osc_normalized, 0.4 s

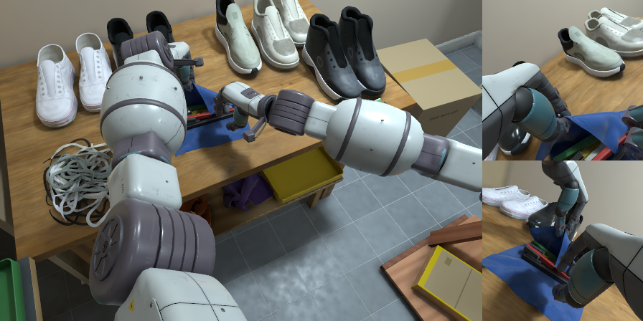R 864 -13 814, 33 19 -92, 93 12 36, 25, tips 22 35 153, 30 81 154, 6 81 154. L 998 43 852, 4 -18 -98, -92 38 -11, 0, tips 21 -46 152, 29 -62 154, 7 -61 152. Base. Camera 310 220 1495, 50 -25 -83, -43 -90 1

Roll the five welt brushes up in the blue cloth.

[-0.002, 0.216, -0.041, 0.001, 0.210, -0.245, 0.61, 0.000, 0.010, -0.002, 0.000, -0.012, -0.002, 0.000, -0.006, -0.002, 0.009, 0.007, -0.002, -0.003, 0.034, -0.049, 1.00, 0.000, 0.000, 0.000, 0.000, 0.000, 0.000, 0.000, 0.000, 0.000, 0.000, 0.000, 0.000]
